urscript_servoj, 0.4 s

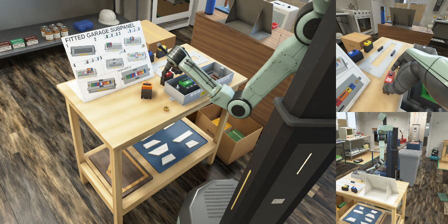R joints -60 13 105 -45 -99 103, 488 381 74, 38 33 -87, 66 -75 0, 32, tips 20 21 149, 19 92 150, 8 53 90, -13 48 79. Torso joints 608. Base. Camera -681 572 797, 75 -14 -64, -9 -99 10
servoj([-1.0386, 0.2296, 1.8330, -0.7850, -1.7266, 1.7949])
rq_move(185)
set_thumb([0.020, 0.021, 0.149])
set_index([0.019, 0.092, 0.150])
set_middle([0.008, 0.053, 0.090])
set_ring([-0.013, 0.048, 0.079])
set_torso([0.608])
set_base([0.000, 0.000, 0.0000])

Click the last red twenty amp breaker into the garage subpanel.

servoj([-1.0355, 0.2285, 1.8105, -0.7801, -1.7060, 1.8096])
rq_move(236)
set_thumb([0.020, 0.027, 0.148])
set_index([0.020, 0.083, 0.150])
set_base([0.000, 0.000, 0.0001])
